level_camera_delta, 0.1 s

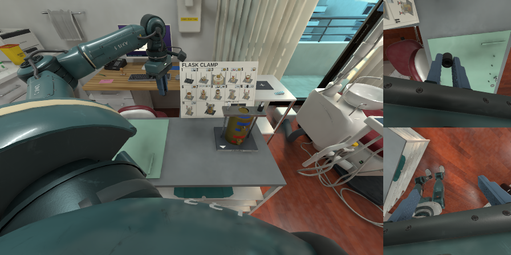R 455 56 -29, 0 100 0, 74 0 -67, 110. L -114 288 502, 0 100 0, -32 1 -95, 19. Base. Head 42 45. Camera 532, 0 71 71, 100 0 0

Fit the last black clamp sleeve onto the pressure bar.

R500500500 L561483488499499500495 B500500500
